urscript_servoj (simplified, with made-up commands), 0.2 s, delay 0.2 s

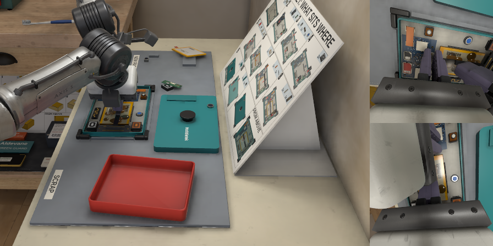R joints 76 7 -77 71 92 -71 -40, 573 111 46, -8 51 -85, 99 16 0, 0. L joints 85 39 -91 104 68 -82 75, 567 175 40, 29 5 -95, 15 -99 0, 7. Torso joints 280. Base. Camera 850 -690 518, -13 84 -53, 99 16 1
right: servoj([1.3224, 0.1187, -1.3485, 1.2332, 1.6141, -1.2341, -0.6964])
right: rq_move(255)
left: servoj([1.4790, 0.6847, -1.5963, 1.8081, 1.1879, -1.4263, 1.3133])
left: rq_move(237)
set_torso([0.280])
set_base([0.000, 0.000, 0.0000])

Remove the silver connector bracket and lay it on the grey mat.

right: servoj([1.2986, 0.1141, -1.3554, 1.2242, 1.5989, -1.2174, -0.7071])
left: servoj([1.4707, 0.6872, -1.5990, 1.8097, 1.1798, -1.4208, 1.3148])
left: rq_move(233)
set_base([0.000, 0.000, -0.0002])
